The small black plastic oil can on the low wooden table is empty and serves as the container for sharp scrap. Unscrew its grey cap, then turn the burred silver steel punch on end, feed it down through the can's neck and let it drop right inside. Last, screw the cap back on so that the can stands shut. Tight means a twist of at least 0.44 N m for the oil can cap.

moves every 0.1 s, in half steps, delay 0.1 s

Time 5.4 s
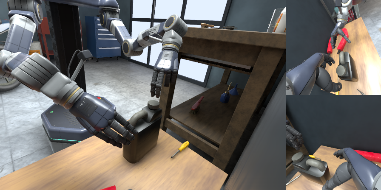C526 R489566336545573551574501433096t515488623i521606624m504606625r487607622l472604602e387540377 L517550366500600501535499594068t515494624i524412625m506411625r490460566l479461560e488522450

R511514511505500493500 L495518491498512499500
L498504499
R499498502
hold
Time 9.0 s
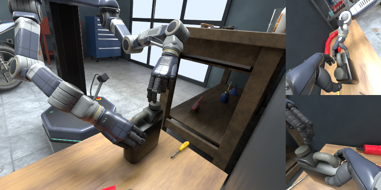C526 R499580346547571552575500433063t516509625i520587625m504587625r487588622l473584609e393545383 L516552365500600500539500592068t515494624i524412625m506411625r490460566l479461560e488521449

R499514502
R498514504
hold
Rt499545488
hold
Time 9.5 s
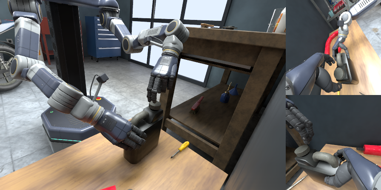C526 R499580346548571552574499433063t517508624i522586625m505587625r487587622l473583609e393545383 L516552365500600500539500592068t515494624i524412625m506411625r490460566l479461560e488521449

hold
R498514504 L503522499t500495500i500505500m500505500
R498516504 L506544496
R498518504 L506542496t500495500i500505500m500505500
Rt498545488m500488498r501494499 L503528497t500495500i500505500m500505500
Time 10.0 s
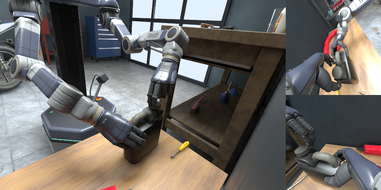C526 R499580346548570552574499433063t518508624i522586625m505587625r487587622l473583609e393545383 L517559365500600500539500592059t515490624i524417625m506416625r490460566l479461560e488521449

R498518504 L501516498i500505500m500505500
L501510498t500496500i500505500m501505500
Lt500496500i500505500m501505500
Lt500496500i500505500m500505500
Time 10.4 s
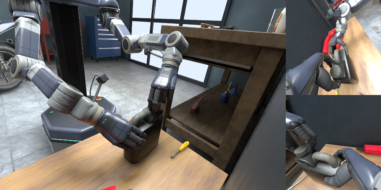C526 R499580346548570552574499433063t518507624i522586625m505586625r488586621l473583609e393545383 L517562364500600500539500592048t515485624i524423625m506422625r490460566l479461560e488521449

Rt497546488i499476497r500494500 Lt500496500i500505500m500505500
Lt500496500i500500499m500505500
Lt500496500i500499500m500505500
Lt500496500m500505500
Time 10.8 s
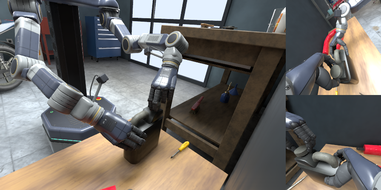C526 R499580346548570552574499433063t517507624i522586625m505586625r488586621l473583609e393545383 L517562364500600500539500592039t515480625i524424625m506428626r490460566l479461560e488521449

Lt500494499i500503500m500504499
Lt501477494i499512498m499511496r500500497l500500498
Rt496546488 Lt503463486i498519495m499518492
Lt504459483i498521494m499521491r500500497l500500497
Lt505459483i498522494m500522491r500500497
Li497523494r500500497l501499498
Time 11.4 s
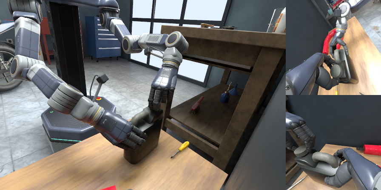C526 R499580346548570552574499433063t517507624i522586625m505586625r488586621l473583609e393545383 L518562364500600500539500592034t515477624i524426625m506431625r490460563l479461557e488521449

Lr500500497l501499498
Lr500500497l500499498
hold
Lr500499497l500500498
